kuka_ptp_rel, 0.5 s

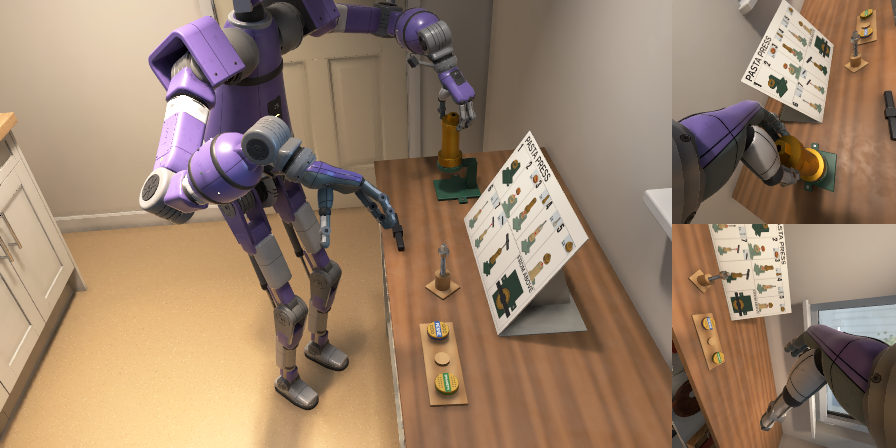R joints 43 54 -7 106 -122 71 129, 537 -369 371, 57 -40 -72, 57 82 0, 96, tips 15 -12 123, 21 106 124, 4 106 125, -13 107 122. L joints 39 69 -31 119 61 -73 25, 406 294 235, -14 5 -99, -96 24 15, 50, tips 15 -13 124, 24 -77 125, 6 -78 125, -10 -42 56. Torso joints 530. Base. Camera 1013 -1019 1014, -49 62 -61, 82 56 -9

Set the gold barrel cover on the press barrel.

R: PTP_REL {A1 -0.02, A2 0.02, A3 0.03, A4 0.08, A5 0.00, A6 0.02, A7 0.04}
L: PTP_REL {A1 -5.02, A2 4.02, A3 1.53, A4 2.73, A5 -1.32, A6 6.91, A7 2.21}
L: GRIP(34.9)
